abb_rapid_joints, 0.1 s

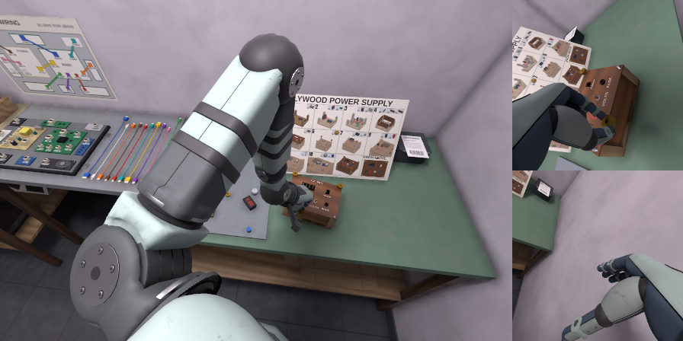R joints 166 -1 -85 100 -79 -37 -11, 332 -454 549, 0 0 -100, 100 0 0, 81, tips 13 -10 103, 18 89 104, 3 90 105, -11 90 102. L joints 120 7 -3 122 -14 37 -23, 454 200 120, -1 0 -100, -98 19 1, 5, tips 13 -27 104, 14 -51 106, 6 -38 53, -8 -36 47. Torso joints 838. Base. Head 43 52. Camera 109 51 764, 45 42 -79, 69 -73 0
T_ROB_R: MoveAbsJ [165.6,-1.4,-85.3,100.0,-78.6,-37.2,-10.8], vmax, fine, tool0;
T_ROB_R: g_MoveTo 80.6;
T_ROB_R: Set_thumb [12.5,-10.3,103.3];
T_ROB_R: Set_index [17.8,89.0,104.3];
T_ROB_R: Set_middle [3.3,89.6,105.3];
T_ROB_R: Set_ring [-10.5,89.9,102.2];
T_ROB_L: MoveAbsJ [119.7,6.5,-3.3,121.6,-13.6,36.6,-23.2], vmax, fine, tool0;
T_ROB_L: g_MoveTo 4.8;
T_ROB_L: Set_thumb [13.0,-27.0,104.2];
T_ROB_L: Set_index [13.6,-51.1,105.6];
T_ROB_L: Set_middle [5.7,-37.5,52.8];
T_ROB_L: Set_ring [-8.5,-35.8,46.8];
Set_torso [837.5];
Set_base [0.0,0.0,0.0];
Set_head [43.3,51.9];

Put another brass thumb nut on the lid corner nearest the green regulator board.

T_ROB_R: MoveAbsJ [165.6,-1.3,-85.3,100.0,-78.7,-37.3,-10.8], vmax, fine, tool0;
T_ROB_L: MoveAbsJ [118.9,-3.0,6.9,113.4,6.0,31.1,2.7], vmax, fine, tool0;
T_ROB_L: g_MoveTo 0.0;
T_ROB_L: Set_thumb [13.7,-36.6,101.4];
T_ROB_L: Set_index [15.0,-41.0,102.4];
T_ROB_L: Set_middle [5.7,-37.5,52.7];
T_ROB_L: Set_ring [-8.5,-35.8,46.7];
Set_base [0.0,-0.1,0.0];
